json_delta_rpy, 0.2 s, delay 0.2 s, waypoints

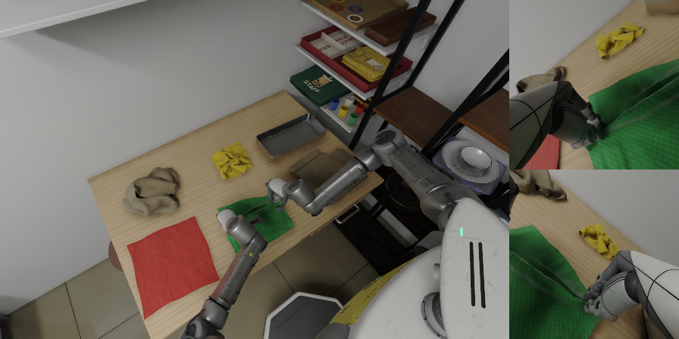R 589 -120 58, 3 0 -100, 100 1 3, 0, tips 16 37 135, 24 51 135, 7 52 136, -11 51 131. L 595 94 32, 0 0 -100, -100 -1 0, 0, tips 17 -41 135, 26 -54 136, 7 -54 136, -11 -51 131. Base. Camera 194 273 1087, 45 -33 -83, -57 -82 2

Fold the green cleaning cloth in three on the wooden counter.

{"right": {"position": {"x": 0.7, "y": -1.5, "z": 14.5}, "rotation": {"roll": 0.2, "pitch": 0.4, "yaw": -0.6}, "thumb": {"thumb_x": 1.8, "thumb_y": 13.7, "thumb_z": -3.8}, "index": {"index_x": -0.8, "index_y": -4.8, "index_z": -1.6}, "middle": {"middle_x": -0.5, "middle_y": -2.9, "middle_z": -2.0}, "ring": {"ring_x": 0.0, "ring_y": 0.2, "ring_z": -0.3}}, "left": {"position": {"x": -2.6, "y": 0.9, "z": 38.5}, "rotation": {"roll": 0.1, "pitch": -0.1, "yaw": 0.0}, "thumb": {"thumb_x": 2.0, "thumb_y": -14.8, "thumb_z": -4.0}, "index": {"index_x": -1.8, "index_y": 6.6, "index_z": -2.5}, "middle": {"middle_x": -0.5, "middle_y": 4.4, "middle_z": -2.0}, "ring": {"ring_x": 0.0, "ring_y": 0.1, "ring_z": 0.0}}, "base": {"forward": -0.5, "left": 0.0, "turn_left": 0.0}}
